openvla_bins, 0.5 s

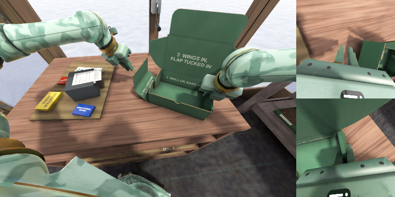R 258 -13 429, 14 29 95, 93 30 -23, 9. L -92 -150 483, 40 34 85, 88 11 -46, 14. Base. Camera 372, 0 -61 -80

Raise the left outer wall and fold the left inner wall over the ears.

128 128 128 128 128 128 16 135 139 137 127 131 126 33 128 128 128
